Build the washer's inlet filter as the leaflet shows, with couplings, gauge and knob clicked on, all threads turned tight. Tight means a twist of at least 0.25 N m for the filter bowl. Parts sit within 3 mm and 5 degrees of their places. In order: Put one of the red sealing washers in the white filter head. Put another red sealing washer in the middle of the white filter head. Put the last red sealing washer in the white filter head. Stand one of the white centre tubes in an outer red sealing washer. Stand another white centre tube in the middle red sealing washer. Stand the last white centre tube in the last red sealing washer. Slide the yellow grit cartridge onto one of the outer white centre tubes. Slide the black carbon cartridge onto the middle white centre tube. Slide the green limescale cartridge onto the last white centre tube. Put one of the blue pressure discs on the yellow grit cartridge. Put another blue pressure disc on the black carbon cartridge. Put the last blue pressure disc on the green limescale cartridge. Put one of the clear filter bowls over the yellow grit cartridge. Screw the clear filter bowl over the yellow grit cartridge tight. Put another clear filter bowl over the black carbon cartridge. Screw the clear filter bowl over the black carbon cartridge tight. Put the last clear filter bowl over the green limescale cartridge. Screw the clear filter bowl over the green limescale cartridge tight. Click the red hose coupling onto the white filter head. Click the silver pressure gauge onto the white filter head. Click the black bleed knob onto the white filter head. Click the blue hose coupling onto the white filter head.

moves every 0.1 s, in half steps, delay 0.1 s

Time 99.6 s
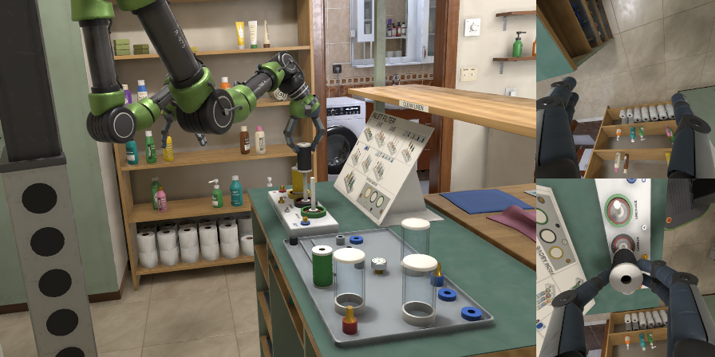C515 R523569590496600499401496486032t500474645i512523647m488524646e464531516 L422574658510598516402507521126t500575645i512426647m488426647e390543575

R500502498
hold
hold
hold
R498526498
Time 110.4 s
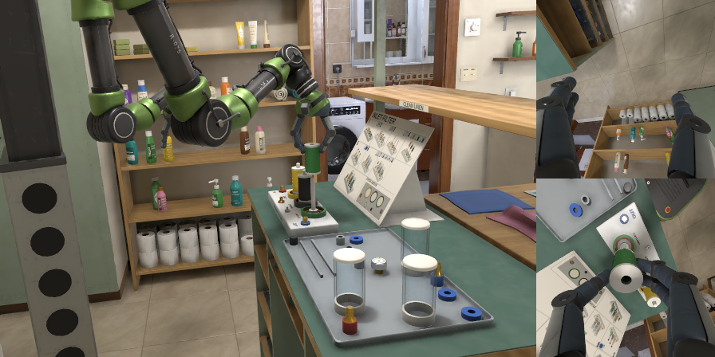C515 R527565568496600501404496527032t500475645i512523646m488524646e462535506 L422574658510598516402507521126t500575645i512426647m488426647e390543575

hold
hold
hold
hold
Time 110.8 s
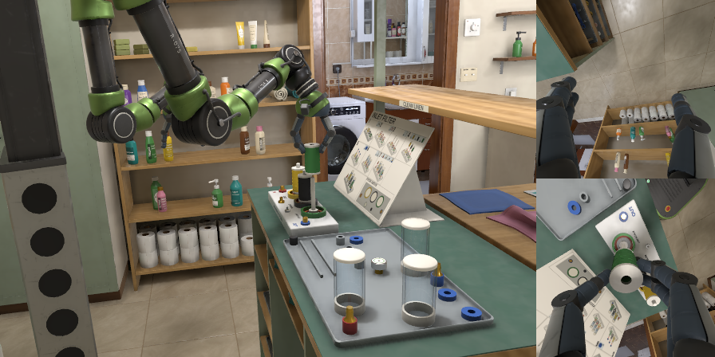C515 R527565568496600501404496527032t500475645i512523646m488524646e462535506 L422574658510598516402507521126t500575645i512426647m488426647e390543575

hold
R500498496
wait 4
R498502498
R498506498
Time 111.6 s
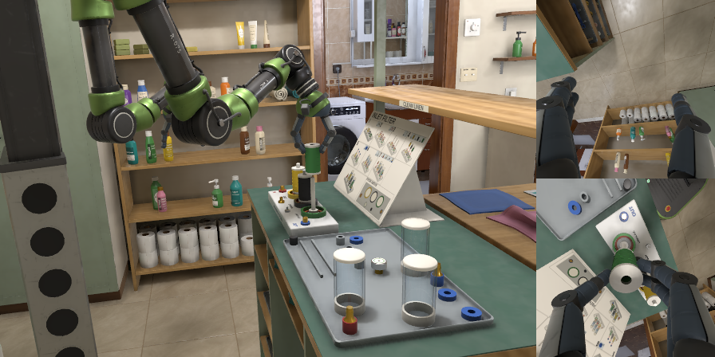C515 R527565568496600501404496527032t500475645i512523646m488524646e462535506 L422574658510598516402507521126t500575645i512426647m488426647e390543575

R496510496500500502500
R496512496
R498514496
R498514498
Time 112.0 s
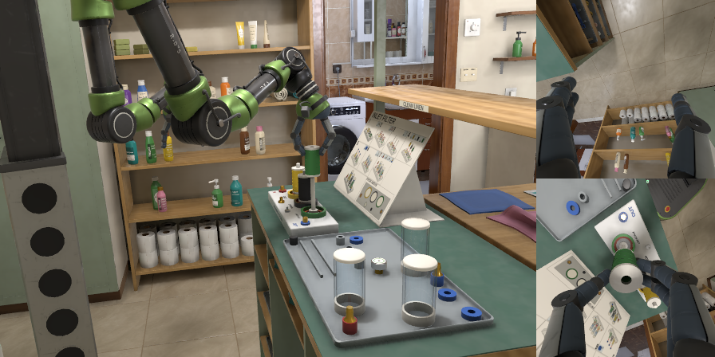C515 R527567568495600501404495527032t500475645i512523646m488524646e462535506 L422574658510598516402507521126t500575645i512426647m488426647e390543575

R498512498
R498512498
hold
hold
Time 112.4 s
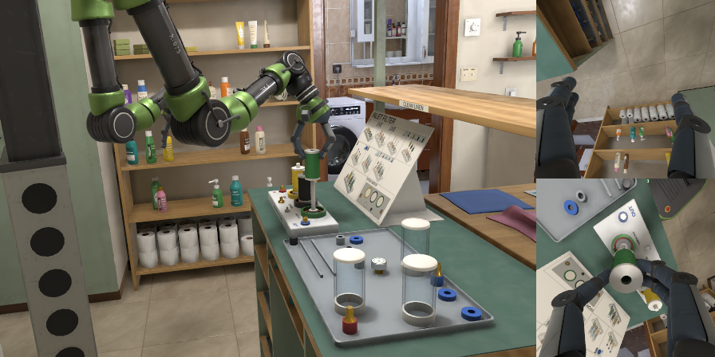C515 R527570568495600501404495527032t500475645i512523646m488524646e462536506 L422574658510598516402507521126t500575645i512426647m488426647e390543575

hold
hold
R498526496
R498556498
R498588498
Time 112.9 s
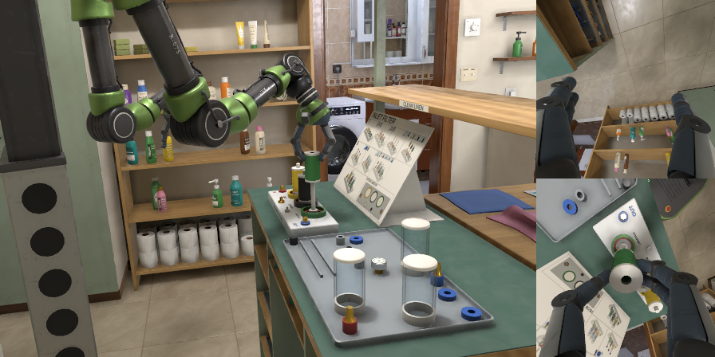C515 R527572568495600501404495527032t500475645i512523646m488524646e462536505 L422574658510598516402507521126t500575645i512426647m488426647e390543575

R498598498
R498590498
R498570496
R498542496
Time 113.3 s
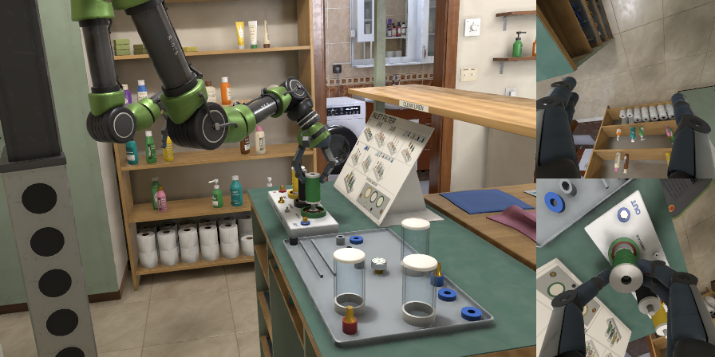C515 R527588568495600501404495527032t500475645i512523646m488524646e460537504 L422574658510598516402507521126t500575645i512426647m488426647e390543575

hold
hold
R498500498
hold
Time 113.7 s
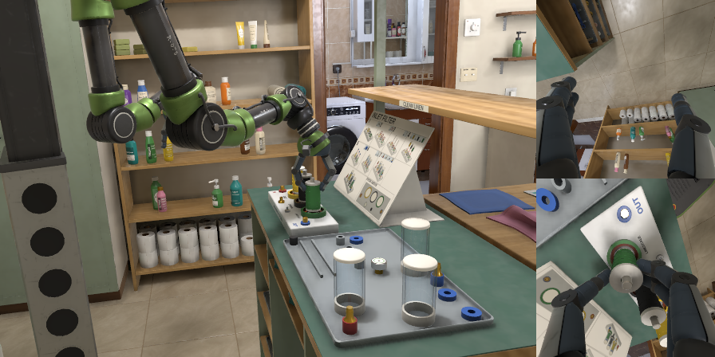C515 R527592568495600501404495527032t500475645i512523646m488524646e460537503 L422574658510598516402507521126t500575645i512426647m488426647e390543575

hold
Rt500507498i500494498m500494498
R500496498t500501500i500499500m500499500
R500494498t500498500i500501500m500501500
R500490498t500497500i500503500m500503500
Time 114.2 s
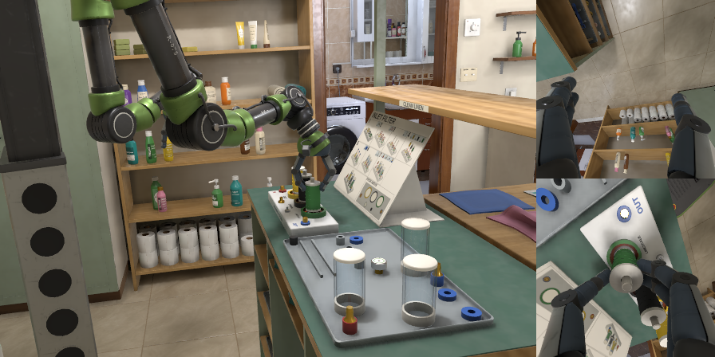C515 R527592568495600501404495527033t500474645i512523646m488525646e460537503 L422574658510598516402507521126t500575645i512426647m488426647e390543575

R498476498t500497500i500504500m500504500
R500458496500502500500t500495500i500507500m500506500
R505434486498506500500t500496500i500506500
R514424473498512500500
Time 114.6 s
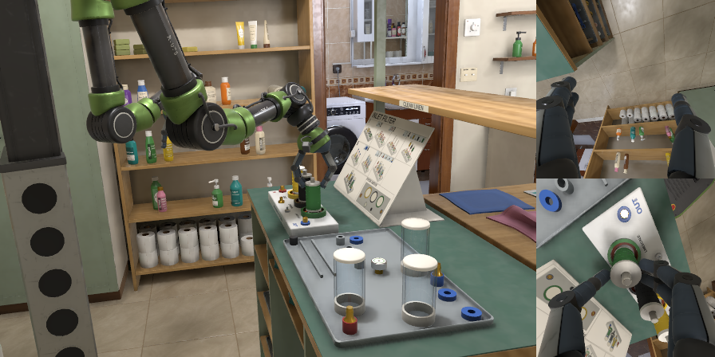C515 R527588568495600501404495527041t500470645i512528647m488529646e460537503 L422574658510598516402507521126t500575645i512426647m488426647e390543575

R530446450498524498500
R544482429498534498500
R553518416498540498500
R555542412498542498500
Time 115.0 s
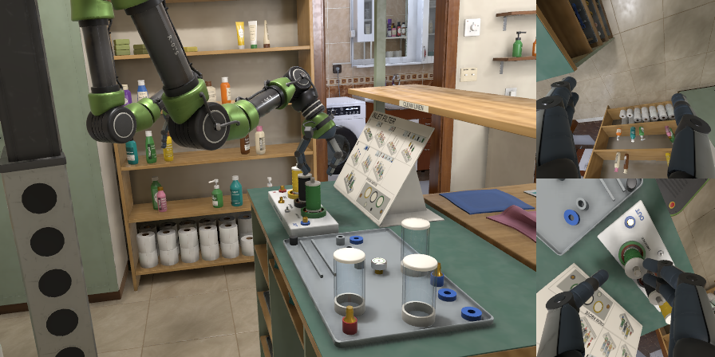C515 R531579561496600501408496538047t500467645i512532647m488532646e462537502 L422574658510598516402507521126t500575645i512426647m488426647e390543575

R555558410498544496500
R555568410498544496500
R553578414498542496500
R550584418498540496500
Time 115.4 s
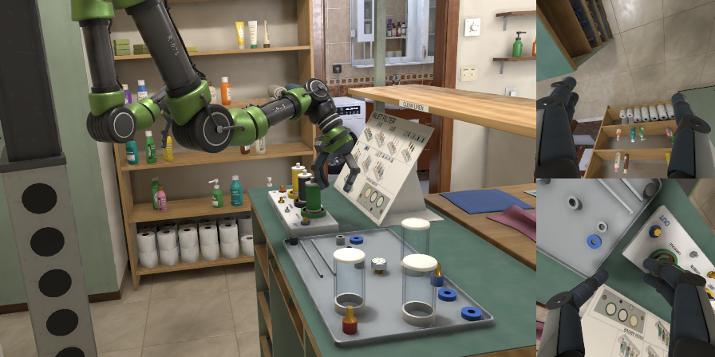C515 R540587548497600501418497558047t500467645i512532647m488532646e464537498 L423574658510598516402507521126t500575645i512426647m488426647e390543575

R543588431498534496500t500500501
R534590444498528496500
R521580463500518498500
R510564479500510498500
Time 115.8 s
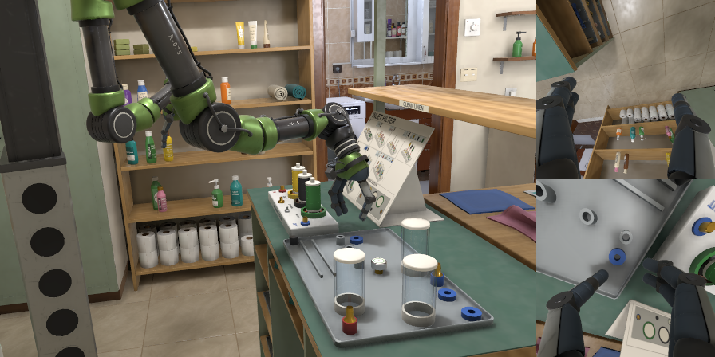C515 R549603534499600500435499576048t500467646i512532647m488532646e468536497 L422574658510598516402507521126t500575645i512426647m488426647e390543575

R503538490
hold
hold
hold
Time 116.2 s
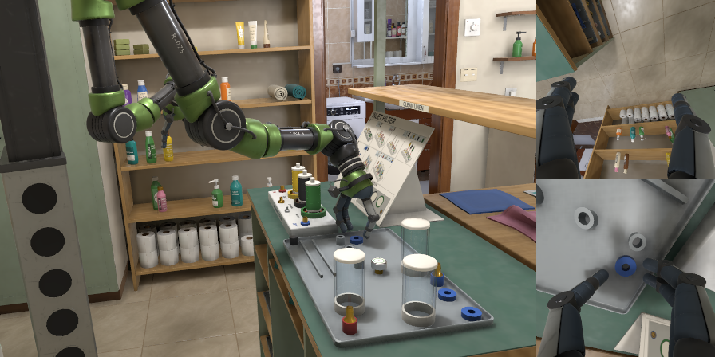C515 R550612532500600500438500578047t500467646i512532647m488532646e470535497 L423574658510598516402507521126t500575645i512426647m488426647e390543575

hold
R498500498t500509500i500491500m500492500
R498504498t500503499i500498500m500499500
R498506498t500508498i500494499m500494499
R500508498t500506500i500495500m500495500
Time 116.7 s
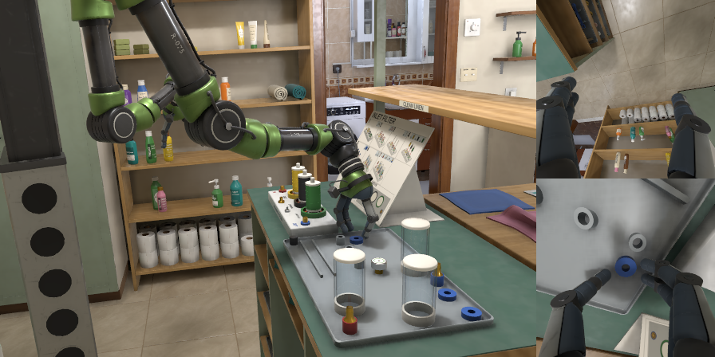C515 R550612532500600500438500578038t500472646i512527647m488528646e470535497 L422574658510598516402507521126t500575645i512426647m488426647e390543575

R500508498t500504500m500496500
R500508498t500503501i500496501m500496501
R500506498t500502500i500498500m500498500
R498504498t500508498i500494498m500494499
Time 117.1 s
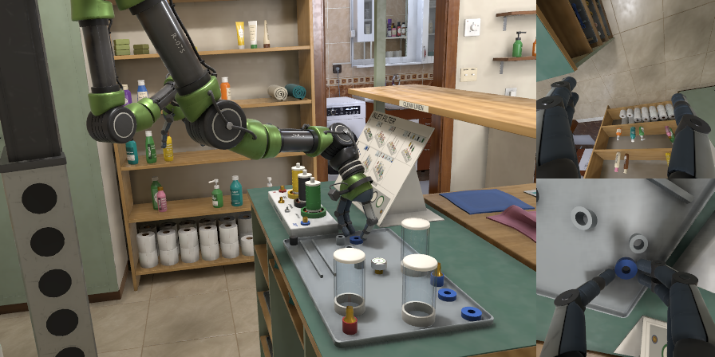C515 R550614532500600500438500578030t500477645i512523647m488524646e471535498 L422574658510598516402507521126t500575645i512426647m488426647e390543575

Rt500501500i500499500m500498500
Rt500499500
Rt500496501
hold
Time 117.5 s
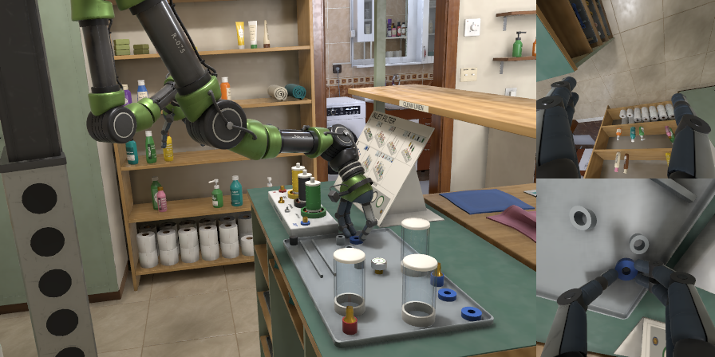C515 R550614532500600500438500578024t500480645i512521647m488521646e471535498 L422574658510598516402507521126t500575645i512426647m488426647e390543575

Rt500503501i500495500m500496500
Rt500504500i500494500m500495500
Rt500505500i500494500m500495500
Rt500505500i500494500m500495500
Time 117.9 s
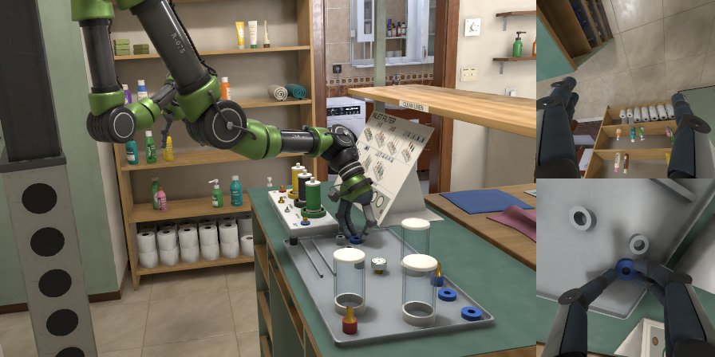C515 R550614532500600500438500578019t500481646i512517647m488518647e471535498 L422574658510598516402507521126t500575645i512426647m488426647e390543575

Rt500505500i500494500m500495500
Rt500505500i500499500m500499500
Rt500501500i500498499m500498500
Rt500505498i500494498m500495498
Rt500508496i500491497m500492497
Rt500511495i500489496m500490496
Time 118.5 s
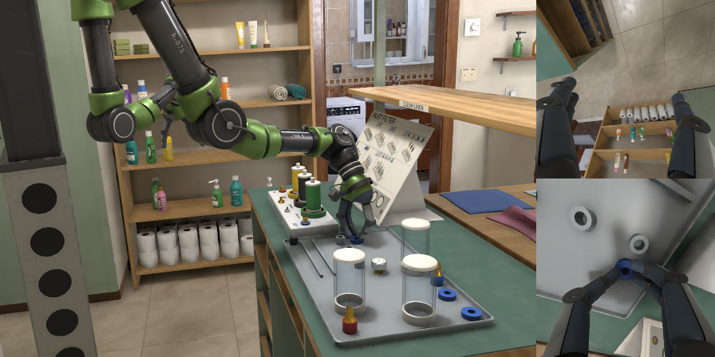C515 R550614532500600500438500578014t500485646i512515648m488516647e471535498 L422574658510598516402507521126t500575645i512426647m488426647e390543575

R498496500
R498476500
R498450502
R495418514500496500500
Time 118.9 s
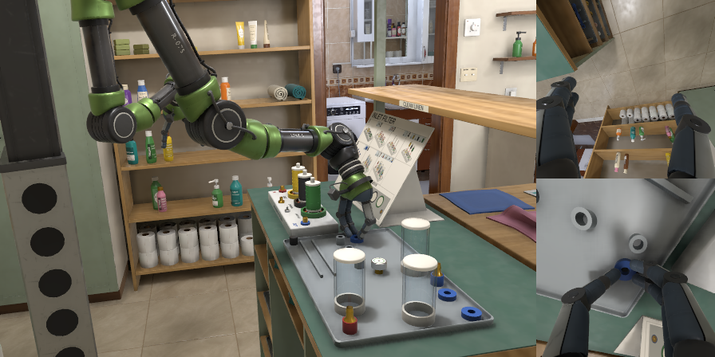C515 R550612532500600500438500578014t500484645i512514647m488516647e471535498 L423574658510598516402507521126t500575645i512426647m488426647e390543575

R488394527500492500500
R478388552500486500500
R468394576500482500500
R460410597500476502500
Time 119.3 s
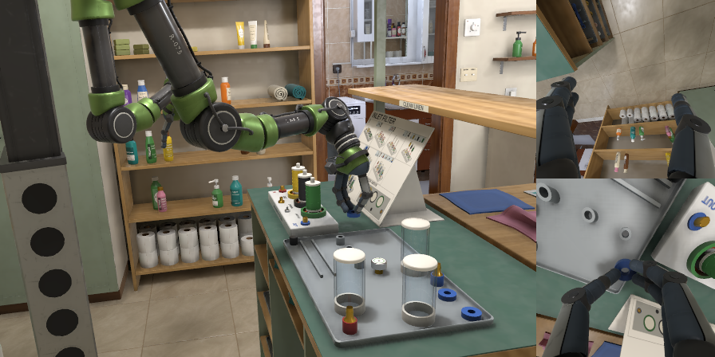C515 R548596538501600500434500575013t500484645i512514647m488516647e468536497 L422574657510598516402507521126t500575645i512426647m488426647e390543575

R455426611500474502500
R451442619500470502500
R448452624500470500500
R448462626500468500500
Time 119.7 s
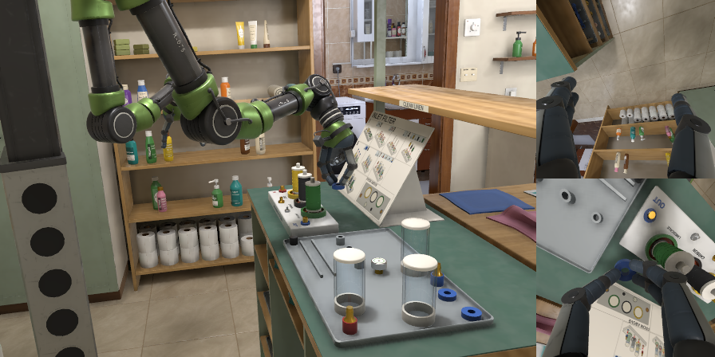C515 R542584554500600500424500566013t500484645i512513647m488516647e468534504 L422574658510598516402507521126t500575645i512426647m488426647e390543575

R448468628500468500500
R448472628502468500500
R448476628502468500500
R448478628502468500500
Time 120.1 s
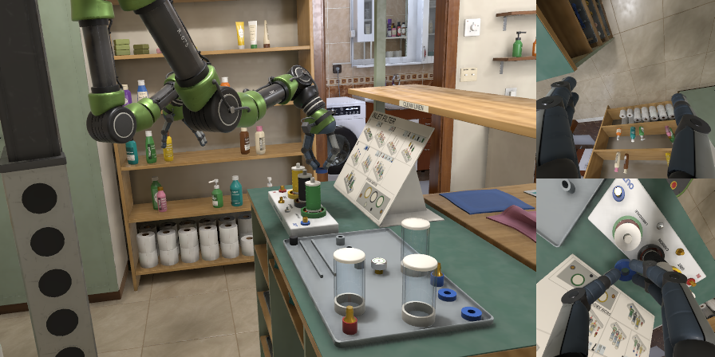C515 R532578579500600500412501548013t500484645i512513647m488516647e467530515 L422574658510598516402507521126t500575645i512426647m488426647e390543575

R448482628502468500500
R448486624502470500500
R451494615502472500500
R461504591502478500500
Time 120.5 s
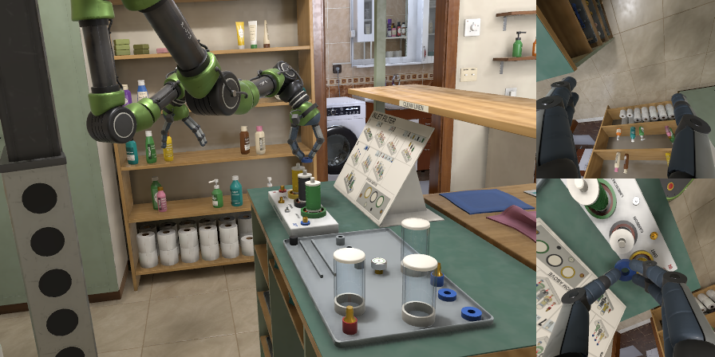C515 R524576601500600500405500531013t500484645i512513647m488516647e467522528 L422574658510598516402507521126t500575645i512426647m488426647e390543575

R471512566502482500500
R483512537
hold
hold
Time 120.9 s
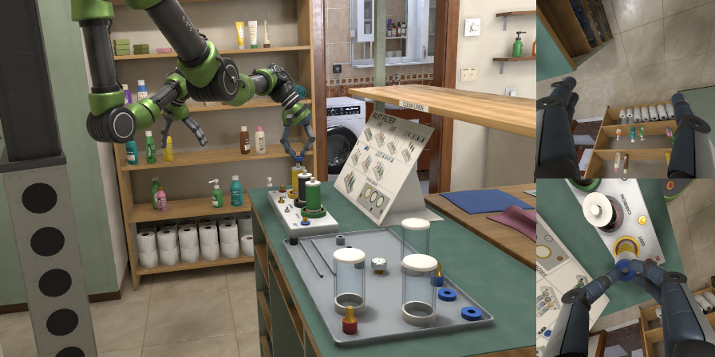C515 R519578612500600500402500522013t500484645i512513647m488516647e467515537 L422574658510598516402507521126t500575645i512426647m488426647e390543575

hold
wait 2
R498500496
R498504496
R498508496
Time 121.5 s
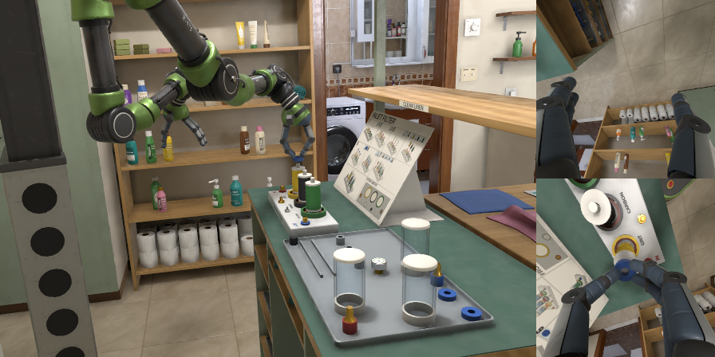C515 R519578613500600500402500522013t500484645i512513647m488516647e466515537 L422574658510598516402507521126t500575645i512426647m488426647e390543575

R498510496
R498512496
R498512496
R498512496
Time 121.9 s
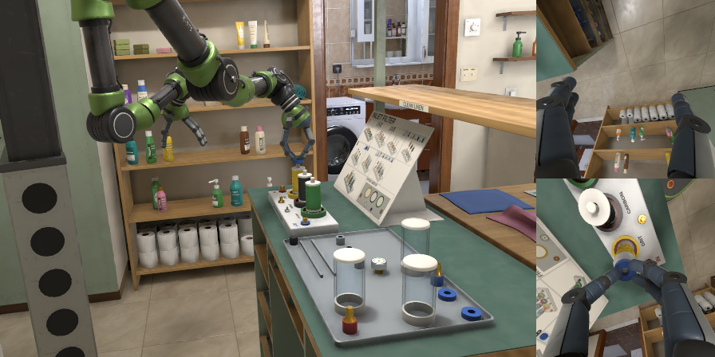C515 R519580612500600500402500522013t500484645i512513647m488516647e466515537 L422574658510598516402507521126t500575645i512426647m488426647e390543575

R498512496
R498512496
R498512496
R498508498
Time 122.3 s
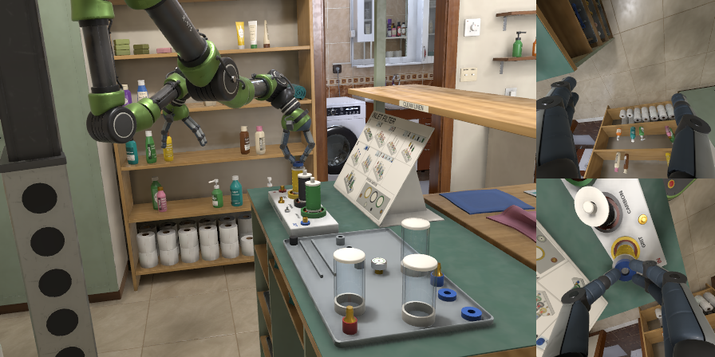C515 R519582612500600500402500522013t500484645i512513647m488516647e466515537 L422574658510598516402507521126t500575645i512426647m488426647e390543575

hold
hold
hold
hold
Rt500507497i500495497m500494497
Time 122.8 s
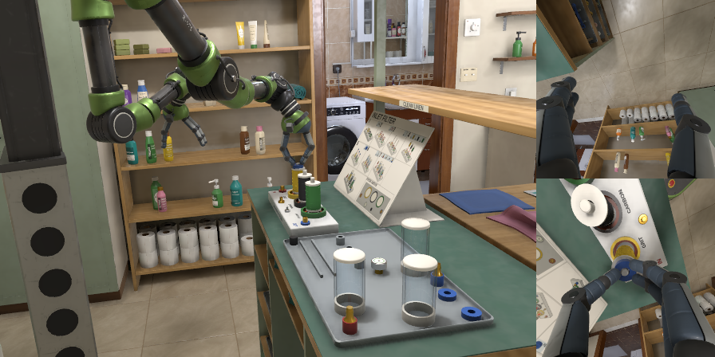C515 R519583612500600500402500522013t500484645i512513647m488516647e467515537 L422574658510598516402507521126t500575645i512426647m488426647e390543575

R500496496t500499499i500502499m500500499
R500492494t500494500i500507499m500505499
R503480486t500493500i500508500m500506500
R508468471
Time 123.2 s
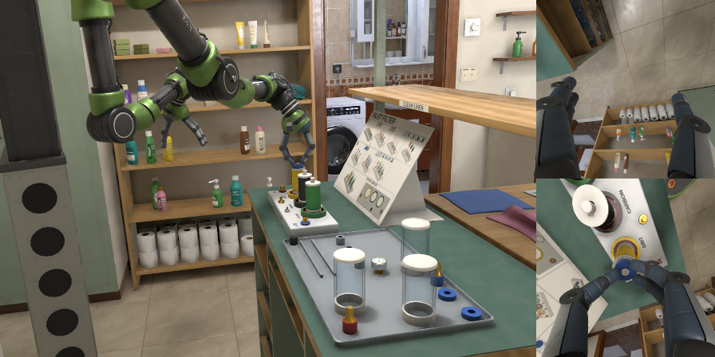C515 R519583612500600500402500522019t500482645i512517646m488517646e467515537 L422574658510598516402507521126t500575645i512426647m488426647e390543575

R521464441t500498500i500503500m500502500
R533470410500502502500
R545476385
R550482373500504500500
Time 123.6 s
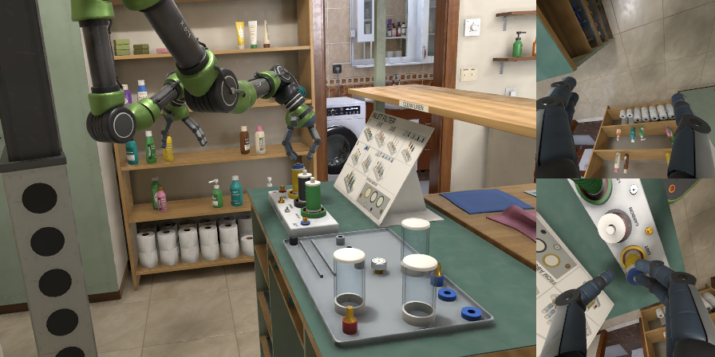C515 R523578602500600501403500522026t500478645i512521646m488521646e466521530 L422574658510598516402507521126t500575645i512426647m488426647e390543575

R550486369
R550488367
R550490367498502500500
R552492368
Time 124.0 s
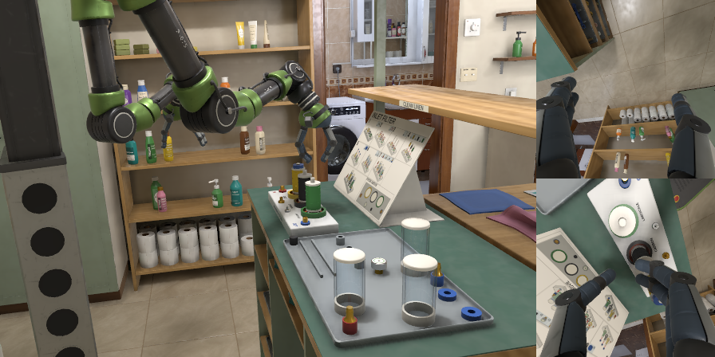C515 R532575580500600501403500524026t500478645i512521646m488521646e466530515 L422574658510598516402507521126t500575645i512426647m488426647e390543575

R552492368498504500500
R552494366
R552494366
R550494367500502500500
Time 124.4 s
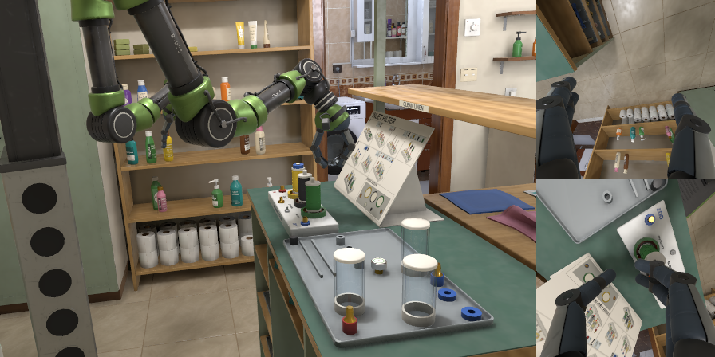C515 R541574558500600500403500525026t500478645i512521646m488521646e465535503 L422574658510598516402507521126t500575645i512426647m488426647e390543575

R552494368
R550496367500504500500
R552498368
R550498367
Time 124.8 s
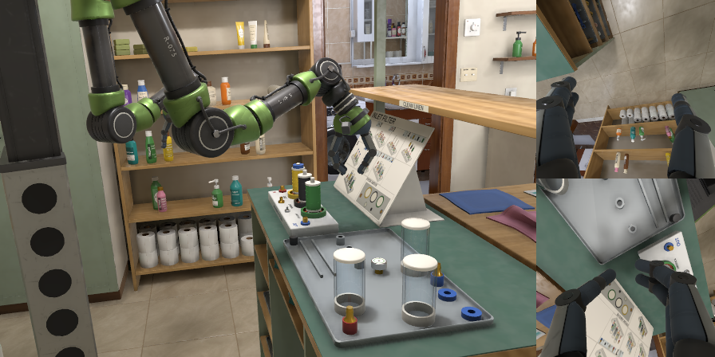C515 R550573536499600501404499527026t500478645i512521646m488521646e464538494 L422574658510598516402507521126t500575645i512426647m488426647e390543575

R552500368498502498500
R550504367
R552508370498504498500
R550512369
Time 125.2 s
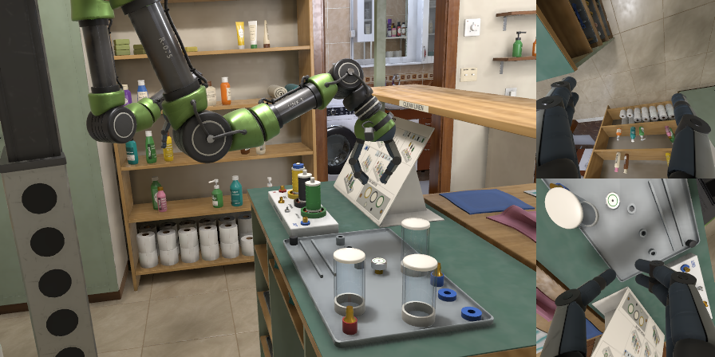C515 R558574517500600500404499528026t500478645i512521646m488521646e465539487 L422574657510598516402507521126t500575645i512426647m488426647e390543575

R550518369500504500500
R550524369
R550530371
R548540373498502498500
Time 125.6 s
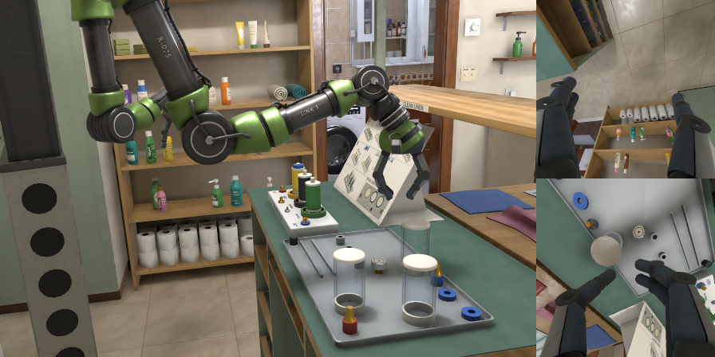C515 R568577492499600501405499530026t500478645i512521646m488521646e468539482 L422574657510598516402507521126t500575645i512426647m488426647e390543575

R545552379
R545562385500504498500
R540578397
R535592408
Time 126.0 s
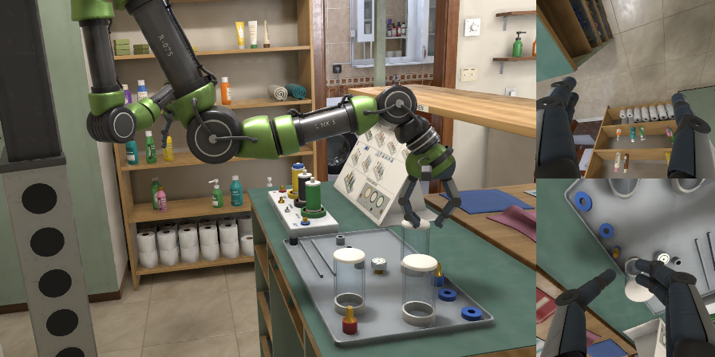C515 R576587472499600501405499531026t500478645i512521646m488521646e473537476 L423574657510598516402507521126t500575645i512426647m488426647e390543575

R525604430
R516606449
R508594473
R503574486498500498500
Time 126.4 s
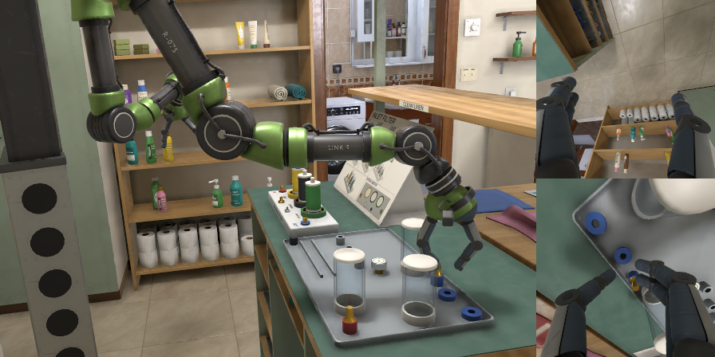C515 R581604460499600501405499532026t500478645i512521646m488521646e479535472 L423574657510598516402507521126t500575645i512426647m488426647e390543575

R498544496
hold
hold
hold
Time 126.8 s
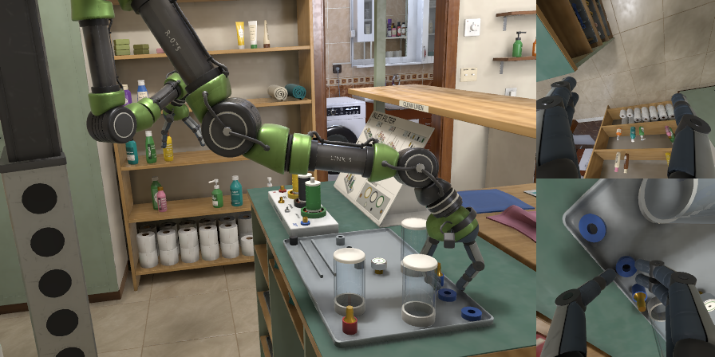C515 R581611459500600500405500532026t500478645i512521646m488521646e481533472 L423574657510598516402507521126t500575645i512426647m488426647e390543575

R498500500
hold
hold
R498500500
R498502500
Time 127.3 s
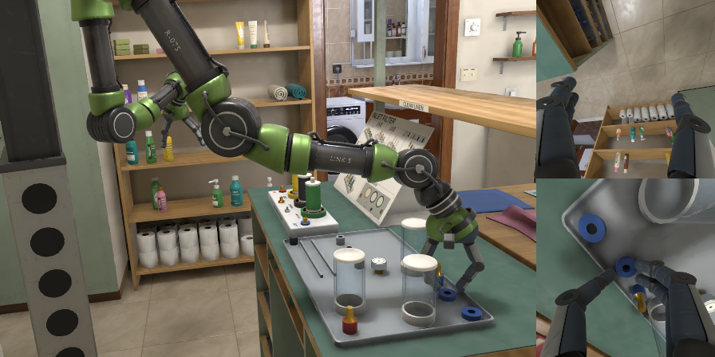C515 R581612459500600500405500532026t500478645i512521646m488521646e481533472 L423574657510598516402507521126t500575645i512426647m488426647e390543575

R498506500
R498508500
R498508500
R498508500
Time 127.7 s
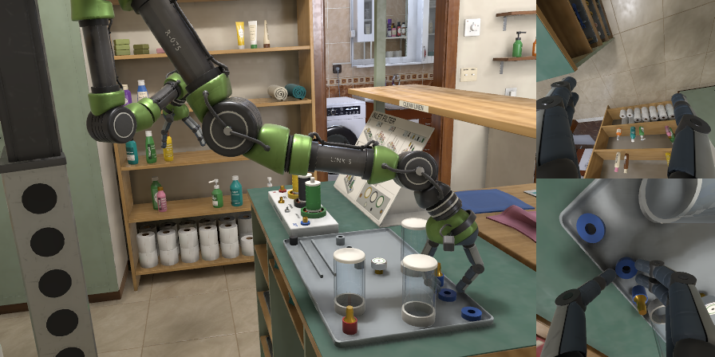C515 R581613459500600500405500532026t500478645i512521646m488521646e482533472 L423574657510598516402507521126t500575645i512426647m488426647e390543575

R498506500
hold
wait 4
R496498502
hold
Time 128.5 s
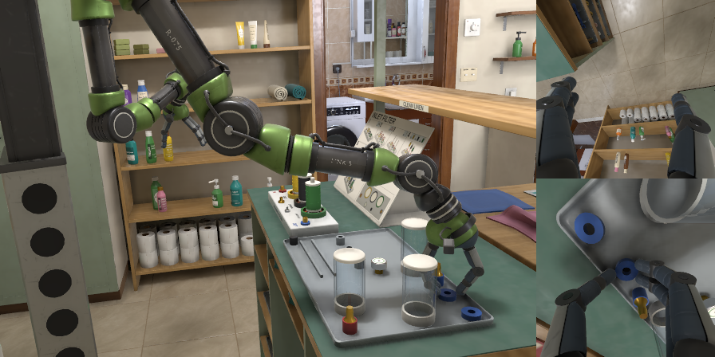C515 R581614459500600500405500532026t500478645i512521646m488521646e482533472 L423574657510598516402507521126t500575645i512426647m488426647e390543575

hold
hold
Rt500503500i500496500m500496500
Rt500504500
Rt500504500i500496500m500496500
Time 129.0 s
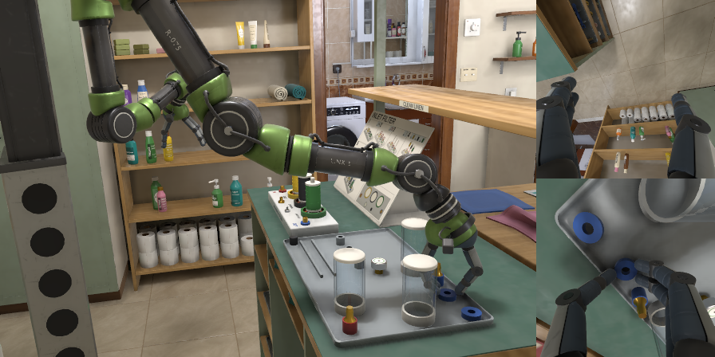C515 R581614459500600500405500532023t500479645i512520646m488519646e482533472 L423574657510598516402507521126t500575645i512426647m488426647e390543575

Rt500504500i500496500m500496500
Rt500504500i500496500m500496500
Rt500504500i500496500m500496500
Rt500504500i500495500m500501500
Rt500501499i500499499m500498499
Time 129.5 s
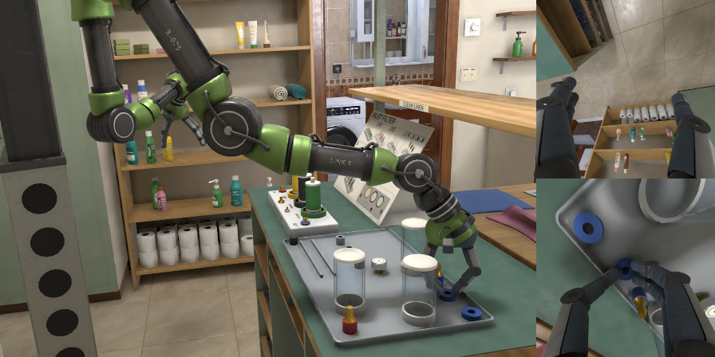C515 R581614459500600500405500532014t500484646i512515647m488515647e482533472 L422574657510598516402507521126t500575645i512426647m488426647e390543575

Rt500505498i500496498m500495498
Rt500509496i500492497m500492497
R498496500t500511496m500491497
R498476502
R496450504
R493416512t500510496
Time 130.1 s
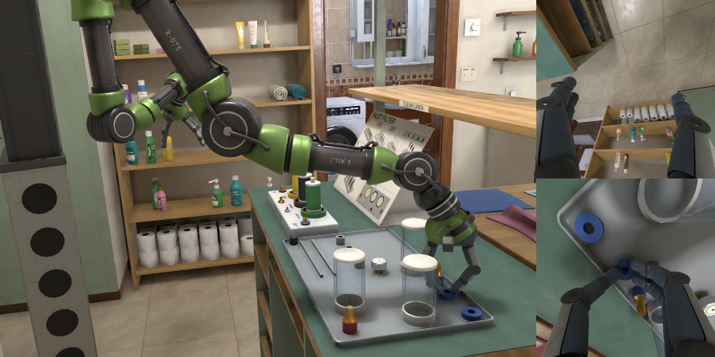C515 R581612459500600500405500532014t500484645i512516647m488516647e482533472 L423574657510598516402507521126t500575645i512426647m488426647e390543575

R488390523i500491497
R479380543
R471382562
R460396581
